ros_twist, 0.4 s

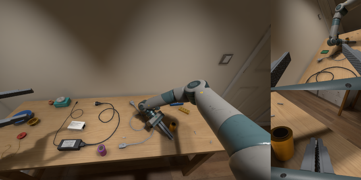R 445 -267 818, -68 -57 -46, -64 77 0, 5. L 497 426 1143, 37 -93 -7, -91 -34 -25, 128. Base. Camera 141 -7 1452, 79 -8 -61, -10 -99 0

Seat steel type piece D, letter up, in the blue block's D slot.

right_twist: {linear: {x: 0.056, y: -0.029, z: 0.210}, angular: {x: -0.25, y: -0.39, z: -0.16}}
right_gripper: {position: 0.000}
left_twist: {linear: {x: 0.000, y: 0.000, z: 0.000}, angular: {x: 0.00, y: 0.00, z: 0.00}}
left_gripper: {position: 0.128}
cmd_vel: {linear: {x: 0.000, y: 0.000}, angular: {z: 0.000}}
